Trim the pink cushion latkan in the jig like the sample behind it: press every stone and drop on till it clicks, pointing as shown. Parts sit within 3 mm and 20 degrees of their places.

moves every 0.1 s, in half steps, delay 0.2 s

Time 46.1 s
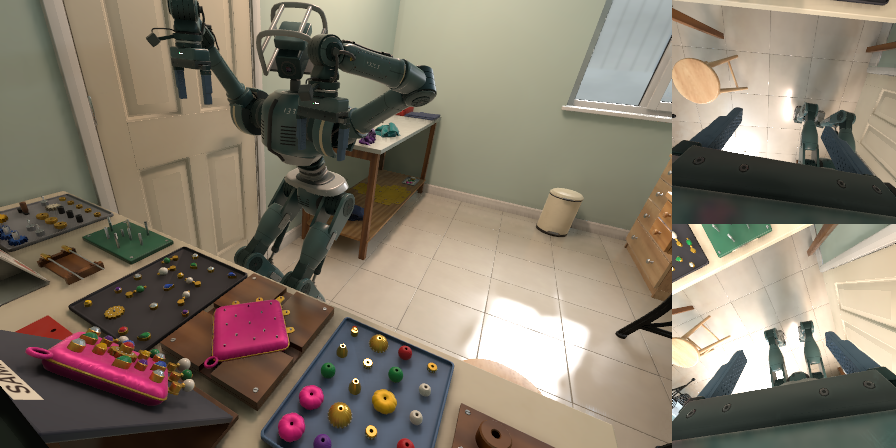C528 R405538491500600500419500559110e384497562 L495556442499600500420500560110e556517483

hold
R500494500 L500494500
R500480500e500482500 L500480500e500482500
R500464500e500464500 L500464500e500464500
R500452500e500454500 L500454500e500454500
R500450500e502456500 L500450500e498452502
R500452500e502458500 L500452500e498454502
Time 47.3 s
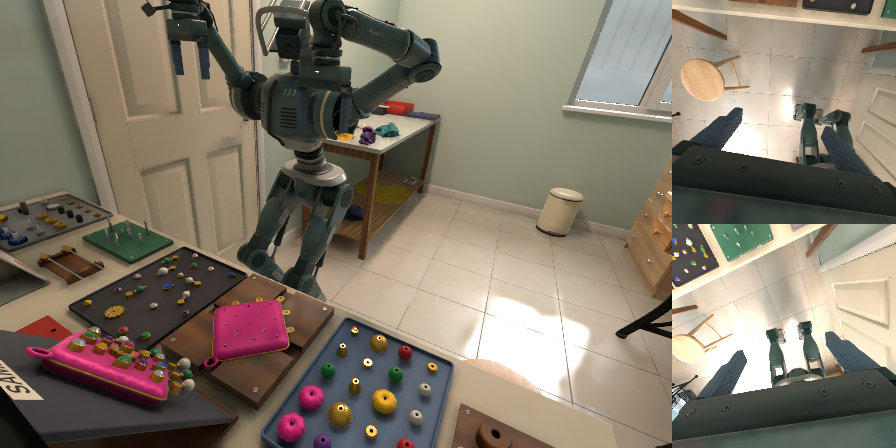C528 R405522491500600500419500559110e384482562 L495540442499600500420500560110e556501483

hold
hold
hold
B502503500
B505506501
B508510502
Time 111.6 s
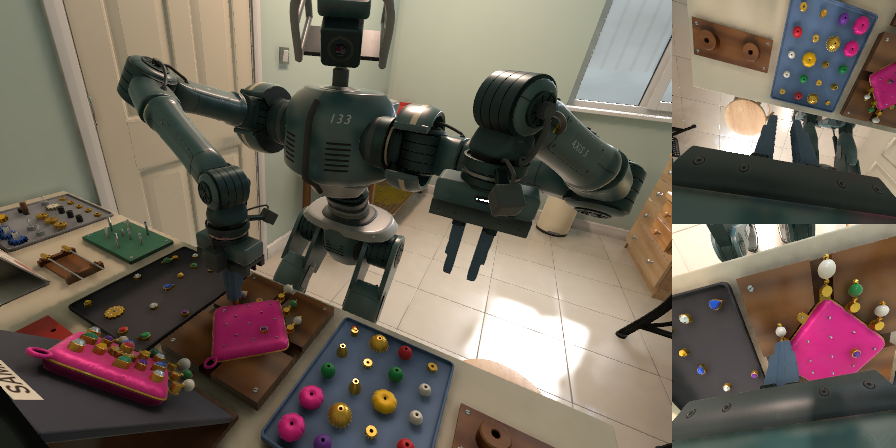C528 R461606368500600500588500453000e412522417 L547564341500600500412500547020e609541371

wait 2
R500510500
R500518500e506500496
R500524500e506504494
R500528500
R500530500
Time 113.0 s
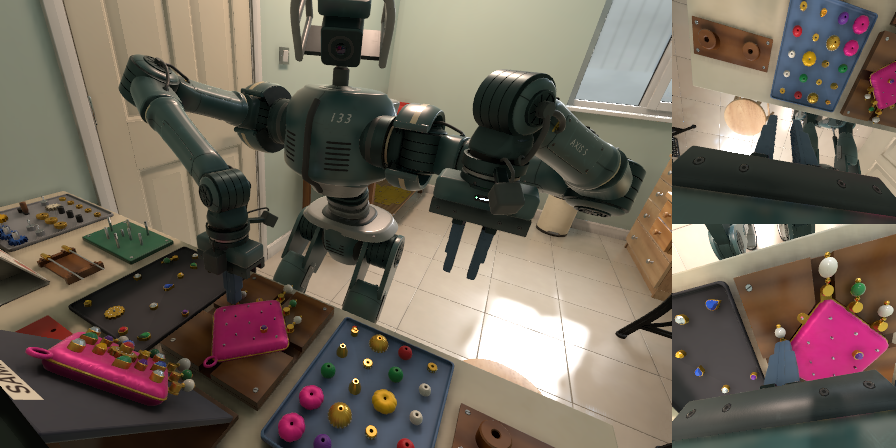C528 R461607368500600500588500453000e412521417 L547564341500600500412500547020e609541371

hold
hold
hold
R500492500
R500480500500498500518
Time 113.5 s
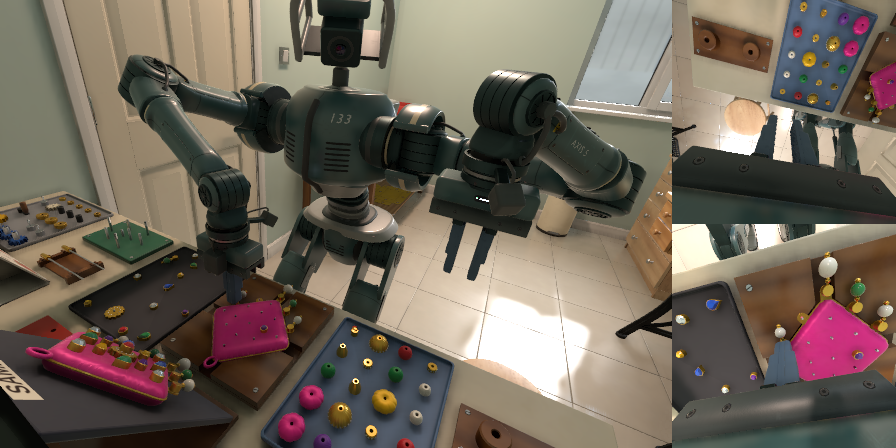C528 R461607368500600500588500453000e412521417 L547564341500600500412500547020e609541371

R494472498500488500500
R486472497500474500500
R476480495500452500500
R466488494500432500500
R456494494502414500500
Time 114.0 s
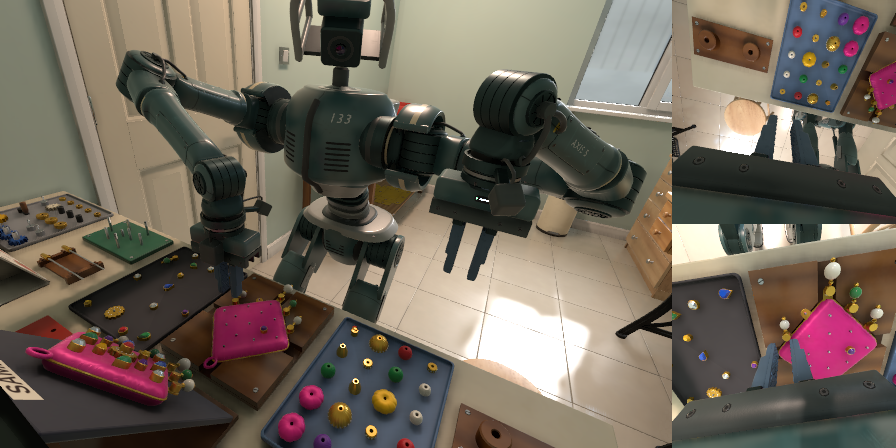C528 R458601368500600500596500472018e410520419 L547564341500600500412500547020e609541371

R448498491500400500500
R446508491500394500500
R448514491500394502500
R454522493500404502500
R460524494500418500500
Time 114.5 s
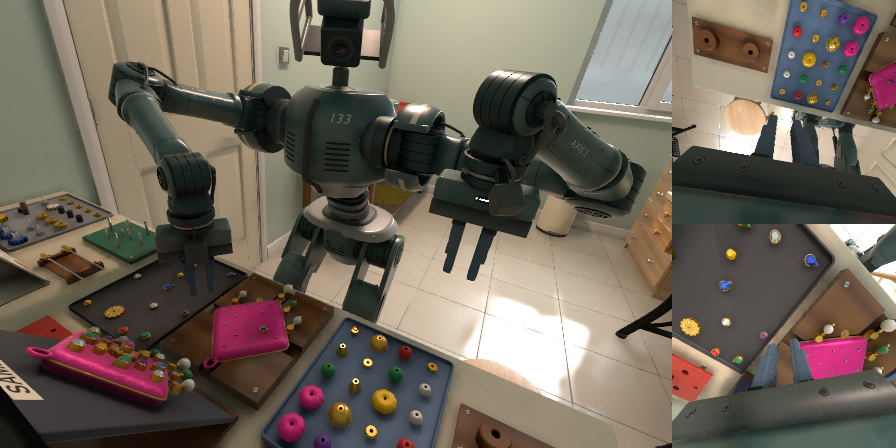C528 R445601365500600500583500557018e402526423 L546564341500600500412500547020e609541371

R470524494502442500500
R480522497500462500500
R492516500500480500500
R498510500
hold
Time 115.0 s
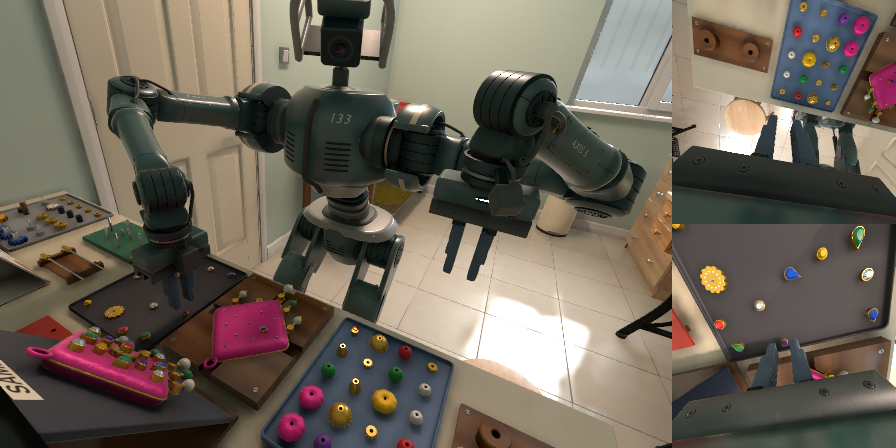C528 R438607364500600500547500589018e398532425 L547564341500600500412500547020e609541371

hold
R500500500
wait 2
R500506500
R500510502e502500498
R500516502e502500498
R500518500498500500500
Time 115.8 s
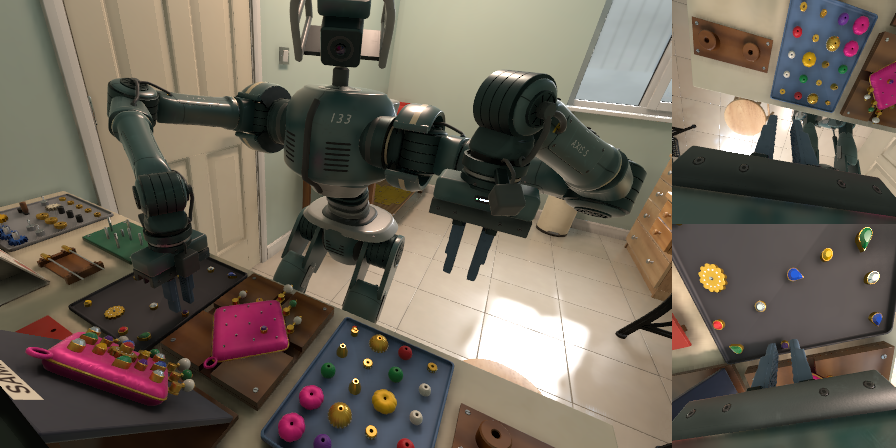C528 R438608364500600500547500588018e399532424 L547564341500600500412500547020e609541371

R498518500
R500514500
R500508500
R500504500
hold
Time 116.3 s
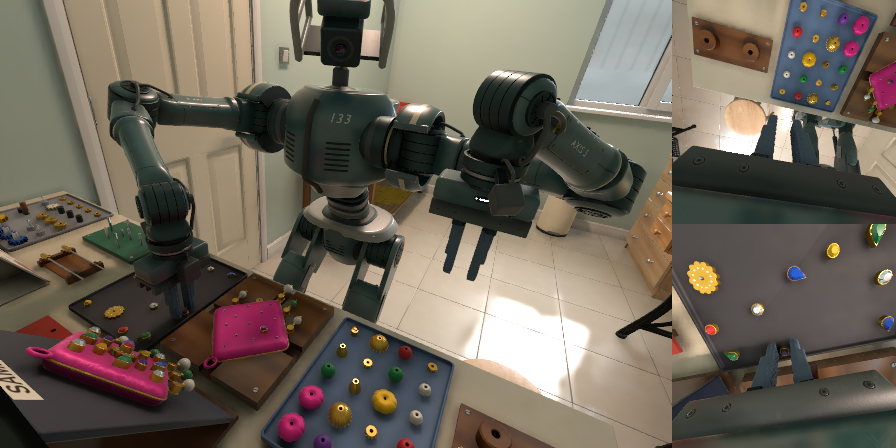C528 R438612364500600500547500588018e399534424 L547564341500600500412500547020e609541371

R500500500500500500482
R500500500
hold
hold
hold
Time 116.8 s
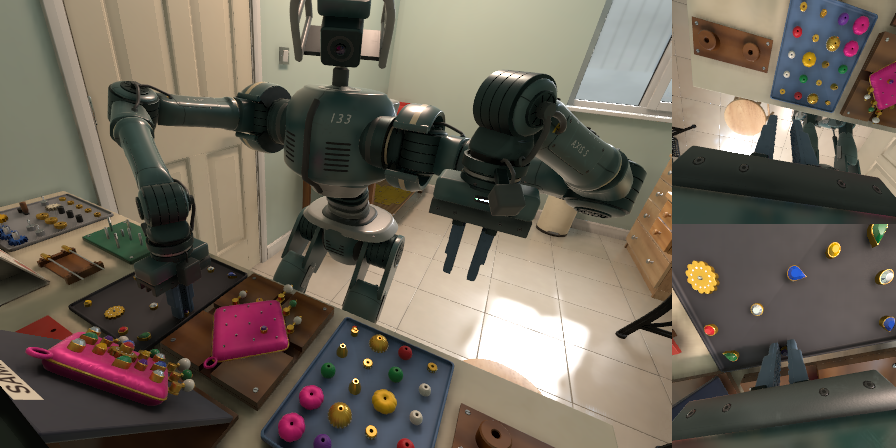C528 R438612364500600500547500588010e399534424 L547564341500600500412500547020e609541371

hold
R500486500
R502470500500498500500
R510460497500488500500
R520458493500474500500
R537460488502450502500
R553466483502430502500
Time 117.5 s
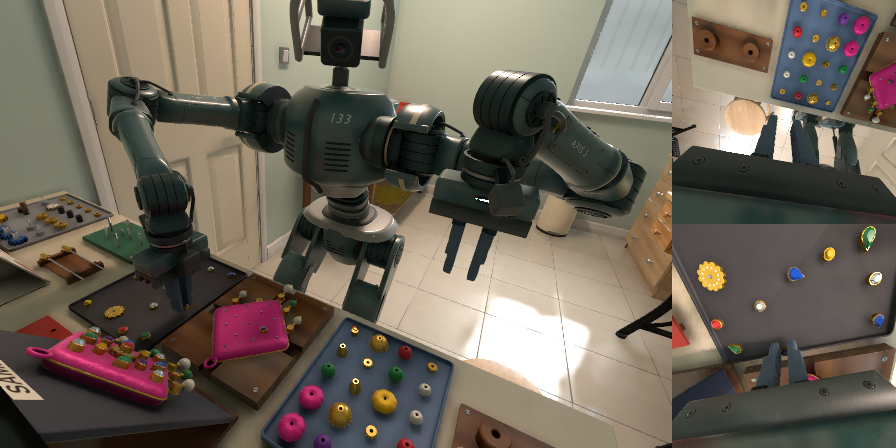C528 R439606364500600500541500591010e399530424 L547564341500600500412500547020e609541371

R565480482500416500500
R569494480500410500500
R567504480500412500500
R559510483500420500500
R543510486500440500500
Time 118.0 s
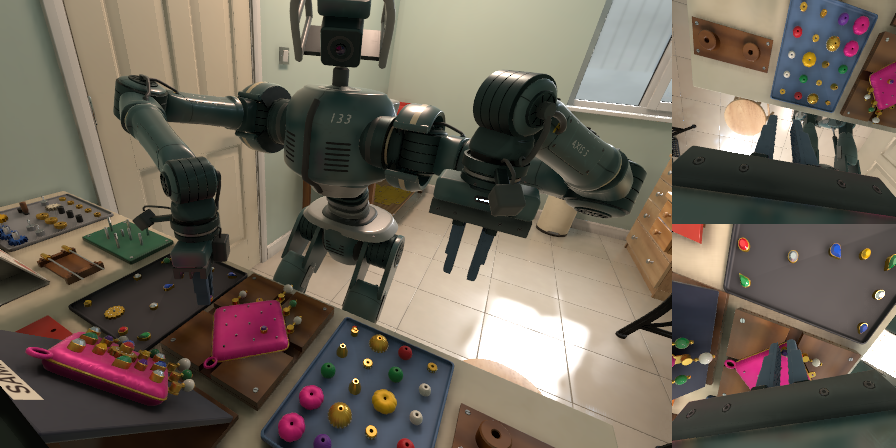C528 R455600359499600500473500596010e410531416 L547564341500600500412500547020e609541371

R529510492500462500500
R514506497500482500500
R504502498500494500500
hold
R500502500
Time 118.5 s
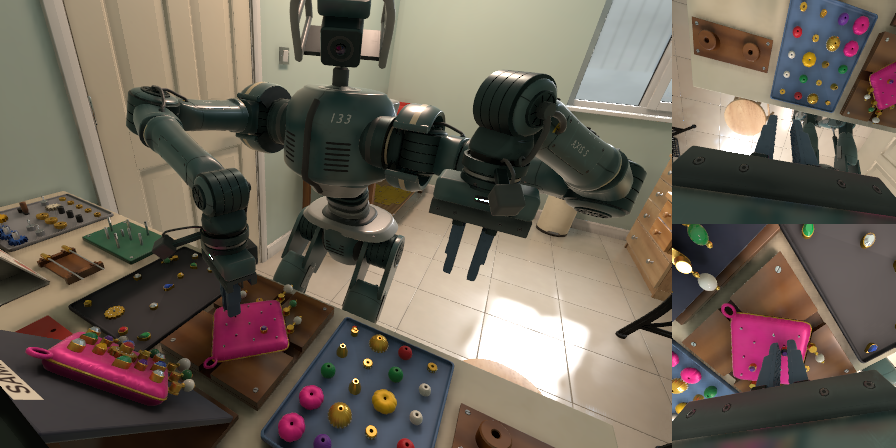C528 R463602357499600500438500578010e414534412 L547564341500600500412500547020e609541371

hold
hold
hold
R500504500500500498500
R500508500
R500510500
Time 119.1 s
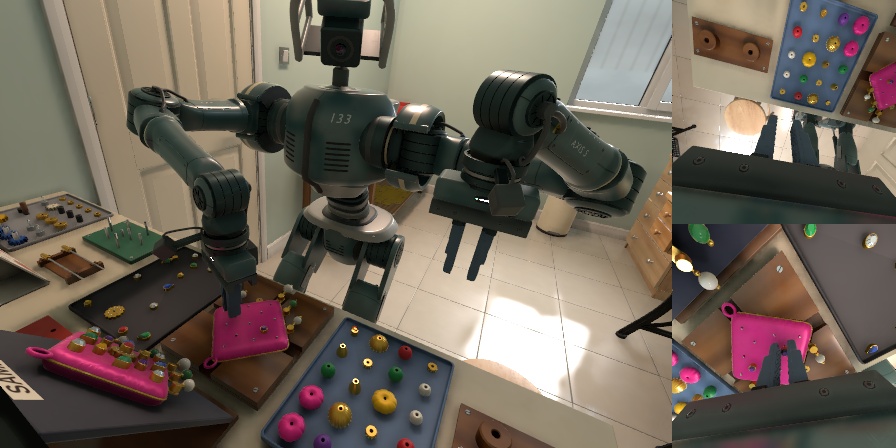C528 R463603357499600500437500578010e414534412 L547564341500600500412500547020e609541371

R500510500
R502512500
R500512500
R500512502
R500516502
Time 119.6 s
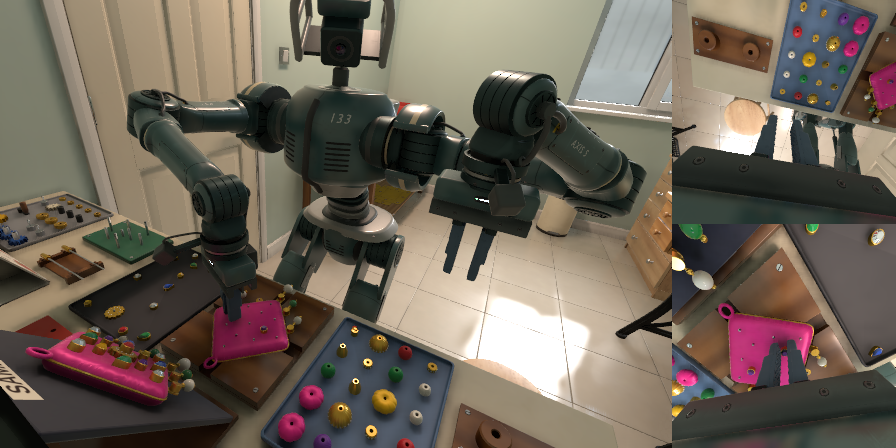C528 R463605357500600500437500578010e414536412 L547564341500600500412500547020e609541371

R500522502
R500528502
R500534502
R500536502
hold
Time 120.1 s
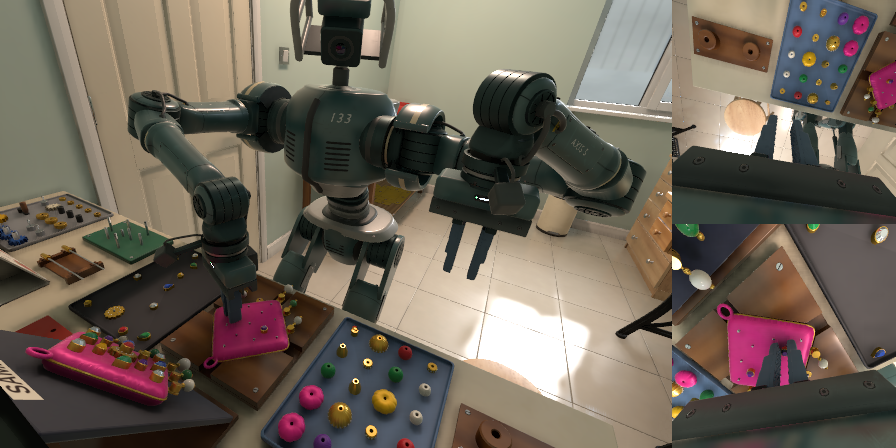C528 R463606357500600499438501578010e414536412 L547564341500600500412500547020e609541371

hold
hold
R500522502e504500498
R500512502e502494500
R500504502e500498500
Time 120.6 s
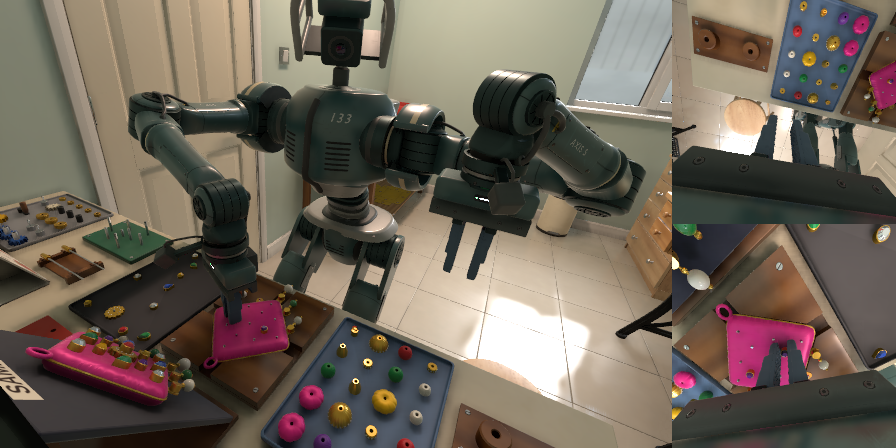C528 R463606357501600499438501578011e414536412 L547564341500600500412500547020e609541371

R500496502
R500494500
R500492500
hold
hold
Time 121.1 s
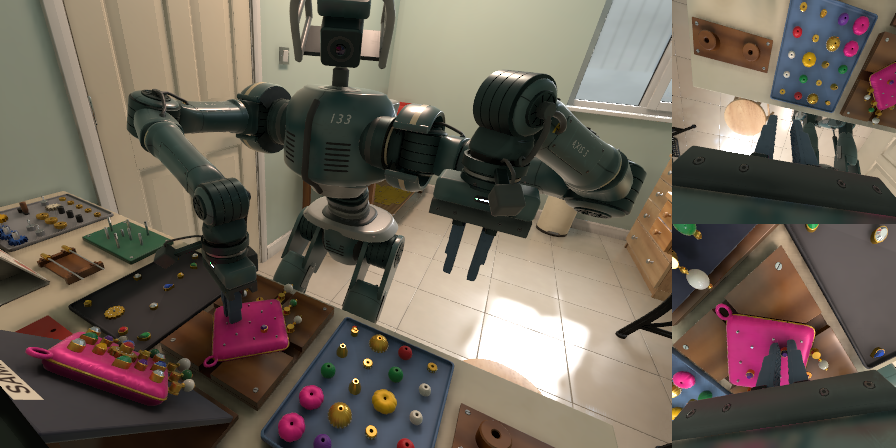C528 R463606357500600500437500578011e415535412 L547564341500600500412500547020e609541371

hold
R500502500
R500504500
R500506500
R500504500500500500510
R500502500500500500505
